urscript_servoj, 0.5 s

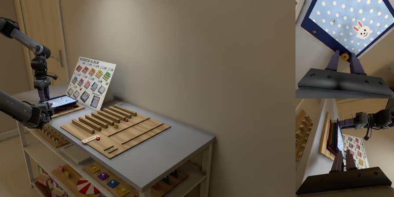R joints -23 22 -22 79 -28 38 79, 299 -89 84, 64 77 -5, -1 7 100, 13. L joints 56 26 -101 92 -64 -32 -87, 352 109 71, 1 1 -100, -85 -52 -1, 35. Torso joints 632. Base. Camera -158 -1316 555, 66 67 -34, 71 -70 -1
servoj([-0.3944, 0.3799, -0.3761, 1.3826, -0.4909, 0.6549, 1.3746]) # right
rq_move(219) # right
servoj([0.9741, 0.4537, -1.7621, 1.6045, -1.1140, -0.5545, -1.5192]) # left
rq_move(160) # left
set_torso([0.632])
set_base([0.000, 0.000, 0.0000])

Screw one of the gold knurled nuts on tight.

servoj([0.8850, 0.4677, -1.6313, 1.5891, -1.1798, -0.6116, -0.9714]) # left
